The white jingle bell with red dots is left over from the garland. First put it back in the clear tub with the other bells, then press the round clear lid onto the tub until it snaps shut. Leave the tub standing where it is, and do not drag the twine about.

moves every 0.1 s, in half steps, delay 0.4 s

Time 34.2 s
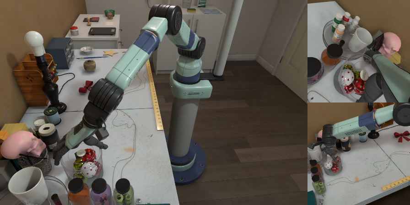C538 R453636351512599502404512474096t496485619i522633605m504631608r488631605l469625583e515552441

hold
R500500500499500497500
R500500500501500494500
R498502499502500489500
R498504499502500489500
R498506499
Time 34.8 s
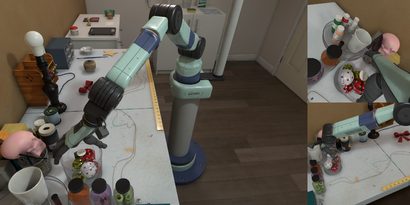C538 R453635351511599502404511474096t495486619i522632606m504631609r488631605l469625583e515552441

hold
hold
hold
Rt499491495i500500501
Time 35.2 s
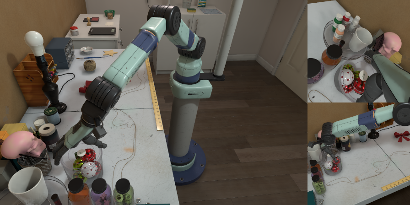C538 R453635351516599503405516474096t495487619i522632606m504631609r488631605l469625583e513553441

Rt499486492i500500501
Rt498485492i500499500
Rt499493496i500499500
Rt500499499
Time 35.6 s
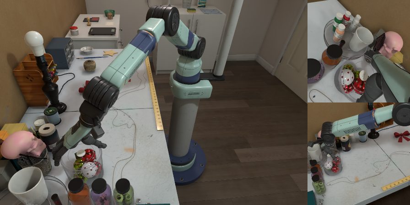C538 R453636351517598503405517474096t494485618i522632606m504630609r488631605l469625583e512554441

Rt500501501
Rt500502501
hold
hold
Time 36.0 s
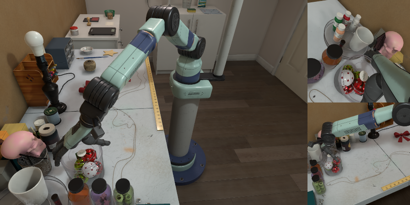C538 R453636351517599503405517474096t493472611i522632606m504630609r488631605l469625583e512554441

R496488500t500501500
R492470498
R492444498499500502500
R499422502495500504500t499500500m500501500
R511404516487500511500t497499500
R525394532477500519500t497499499e547394570
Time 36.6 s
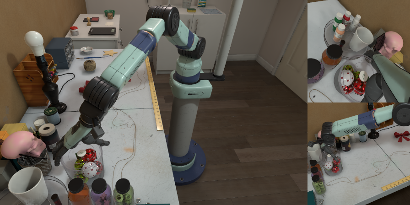C538 R452634351517599503405517474096t493474612i522632606m504630609r488631605l469625583e512553441

R542400555469502524500t497498498
R554412577467502527500
R563426594466502526500
R562438598469502524500
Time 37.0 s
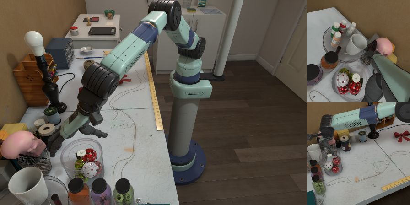C538 R453621352512599497404511473096t491478614i522632606m504631609r488631605l469625583e516545446

R555454587473502519500
R543468568480502514500
R526482542
R513490522495500504500
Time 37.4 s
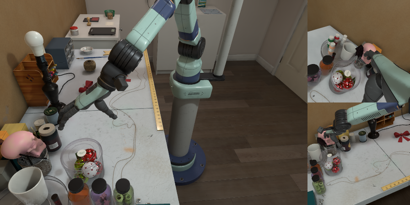C538 R461608364497598479404492474096t489475611i522632606m504631609r488631605l469625583e531525462

hold
hold
hold
hold
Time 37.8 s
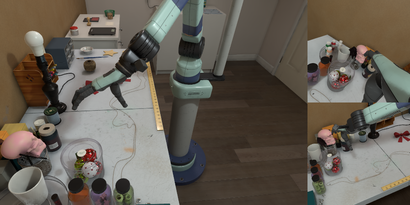C538 R466604371491595471404483476096t489475611i522632606m504631609r488631605l469625583e540518470

hold
hold
hold
hold
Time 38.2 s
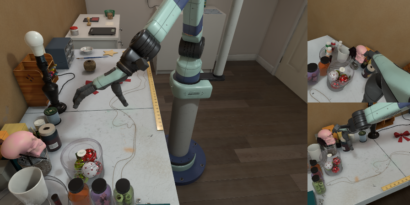C538 R467603372491595471405483475096t489475611i522632606m504631609r488631605l469625583e541518471

hold
hold
hold
hold
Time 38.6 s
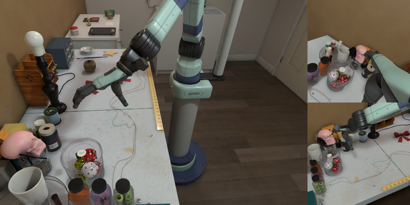C538 R467603372491595471405483475096t489475611i522632606m504631609r488631605l469625583e541518471

done
